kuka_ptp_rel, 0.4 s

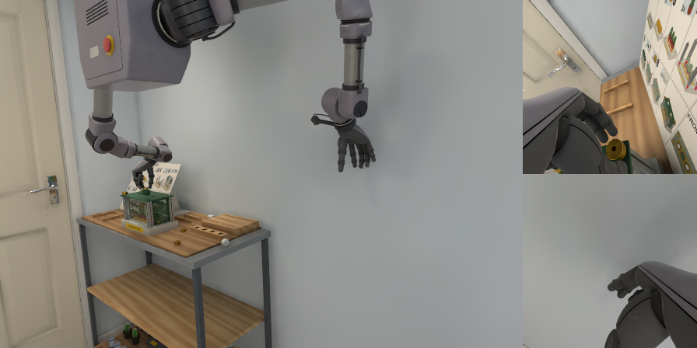R joints -65 130 103 -25 -23 153, 487 -387 319, 0 0 -100, 100 0 0, 96, tips 15 -12 123, 26 105 124, 5 106 125, -16 106 122, -40 102 103. L joints -1 33 77 -2 -89 108, 341 618 187, 1 0 -100, 36 -93 0, 32, tips 15 -23 124, 23 -70 125, 5 -71 125, -11 -40 66, -27 -38 59. Torso joints 738. Base. Camera -472 -865 453, 74 66 -14, 66 -75 -4

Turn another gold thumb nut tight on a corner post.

R: PTP_REL {A1 0.05, A2 0.00, A3 -0.07, A4 -0.02, A5 0.08, A6 0.02}
L: PTP_REL {A1 3.39, A2 -1.13, A3 -4.49, A4 0.27, A5 -2.10, A6 4.21}
L: GRIP(20.1)
L: SET_thumb({thumb_x 0.1, thumb_y -4.9, thumb_z 0.0})
L: SET_index({index_x -0.3, index_y -1.0, index_z 0.0})
L: SET_middle({middle_x 0.0, middle_y 6.1, middle_z 0.0})
